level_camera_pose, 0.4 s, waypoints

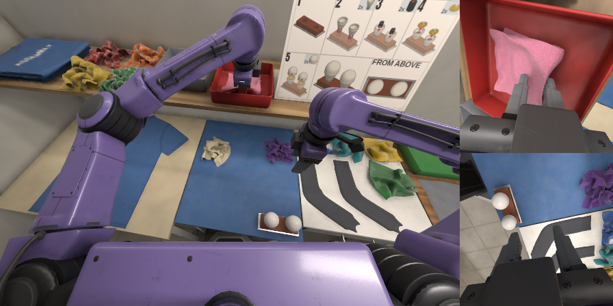R 210 417 236, 0 100 0, 19 0 98, 50. L 47 318 480, 7 88 46, -14 47 -87, 26. Base. Head 0 57. Camera 765, 0 84 54, 100 0 0
R552604309500600500519500598050 L512580370507588546486547413026 B500500500 E500500

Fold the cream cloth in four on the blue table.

L511563362 E501500
